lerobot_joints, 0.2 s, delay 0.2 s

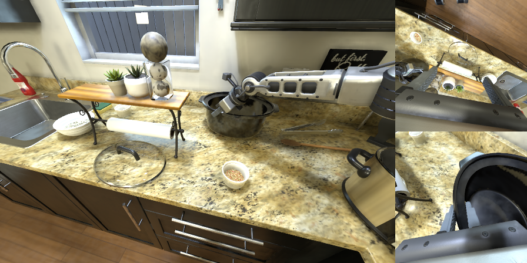R joints 104 47 -115 82 -82 37 -3, 632 -233 130, 57 31 -76, 57 -82 9, 23. L joints 156 32 -111 83 -46 102 -147, 385 160 470, 25 -7 -97, 26 96 0, 107. Torso joints 465. Base. Head -14 37. Camera 126 -22 437, 77 -19 -60, -24 -97 0
{"right_j1.pos": 104.0, "right_j2.pos": 47.4, "right_j3.pos": -114.6, "right_j4.pos": 82.4, "right_j5.pos": -81.9, "right_j6.pos": 36.6, "right_j7.pos": -3.0, "right_grip.pos": 21, "left_j1.pos": 156.5, "left_j2.pos": 32.4, "left_j3.pos": -111.5, "left_j4.pos": 82.6, "left_j5.pos": -46.0, "left_j6.pos": 101.8, "left_j7.pos": -147.1, "left_grip.pos": 97, "t1.pos": 464.6, "forward.pos": 0.0, "left.pos": 0.0, "turn_left.pos": 0.0, "pan.pos": -13.9, "tilt.pos": 37.1}

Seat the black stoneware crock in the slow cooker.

{"right_j1.pos": 104.3, "right_j2.pos": 55.0, "right_j3.pos": -112.5, "right_j4.pos": 91.4, "right_j5.pos": -79.0, "right_j6.pos": 38.5, "right_j7.pos": -11.5, "right_grip.pos": 0, "left_j1.pos": 156.7, "left_j2.pos": 32.6, "left_j3.pos": -111.4, "left_j4.pos": 82.9, "left_j5.pos": -46.0, "left_j6.pos": 101.8, "left_j7.pos": -146.9, "left_grip.pos": 97, "t1.pos": 464.8, "forward.pos": -0.2, "left.pos": 0.0, "turn_left.pos": 0.0, "pan.pos": -14.1, "tilt.pos": 37.1}
